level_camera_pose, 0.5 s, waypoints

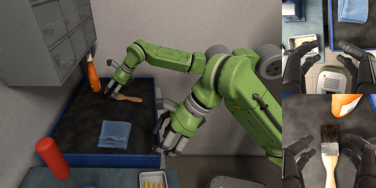R -148 448 625, -54 83 15, 27 -1 96, 64, tips 18 -40 147, 18 39 146, -18 40 147, -18 -40 146. L 55 385 275, -45 89 4, 9 0 100, 38, tips 18 27 147, 18 -27 147, -18 -27 147, -18 27 147. Camera 502, -1 61 79, 100 1 0
R463612406446583515527499596064t500500500i500500500m500500500r500500500 L514596319455589504509500600038t500500500i500500500m500500500r500500500

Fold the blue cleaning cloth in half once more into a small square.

L469608340463593504511501599038
